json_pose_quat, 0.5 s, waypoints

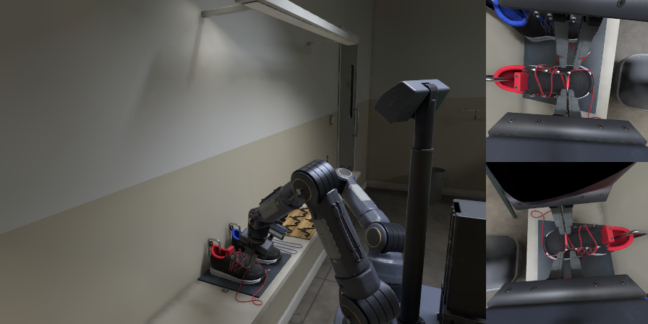R 485 -47 107, 29 52 -80, 94 0 34, 12. L 488 19 98, 33 -24 -91, -94 0 -34, 2. Base. Camera -27 975 719, 47 -85 -23, -88 -48 -4
{"right": {"position": [0.485, -0.047, 0.107], "rotation": [0.072, -0.637, -0.703, -0.307], "gripper": 0.012}, "left": {"position": [0.488, 0.019, 0.098], "rotation": [0.038, -0.675, 0.707, -0.206], "gripper": 0.002}, "base": [0.000, 0.000, 0.000]}

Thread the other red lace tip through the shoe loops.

{"right": {"position": [0.492, -0.014, 0.125], "rotation": [-0.052, -0.681, -0.704, -0.194]}, "left": {"position": [0.499, 0.030, 0.103], "rotation": [-0.085, -0.630, 0.703, -0.318], "gripper": 0.000}}
